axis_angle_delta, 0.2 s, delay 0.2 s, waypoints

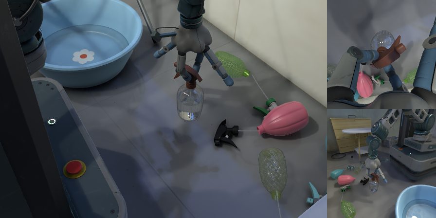R 149 -592 174, -9 -1 -100, 43 -90 -3, 18, tips 0 -20 158, 124 0 138, 0 17 158, -124 0 138. Camera -624 -83 966, 62 -33 -72, -47 -88 0

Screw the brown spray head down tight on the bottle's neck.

position: -0.1 0.2 -1.3; rotation: -0.13 0.02 -0.99 6.1; gripper: 0.0; thumb: 0.0 3.0 -1.8; index: -0.8 0.0 0.7; middle: 0.0 -4.0 -3.2; ring: 0.8 0.0 0.7
